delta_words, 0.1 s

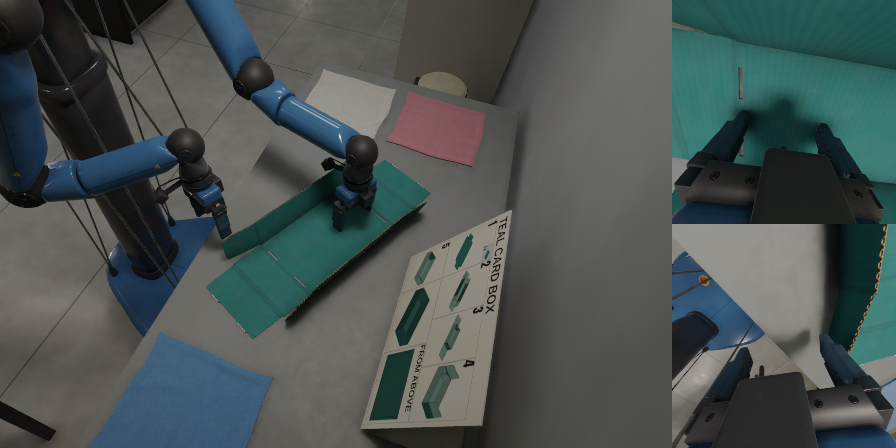R -241 885 654, 11 99 -11, 69 -15 -71, 94. L 102 919 716, 1 100 -1, -74 0 -68, 94. Base. Camera 934, 5 80 60, 100 -6 0

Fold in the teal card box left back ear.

R right 5 down 10 near 2 tipaway 0 L left 5 down 25 away 4 tipaway 1 cw 1 tipleft 1 open 1 B500500500
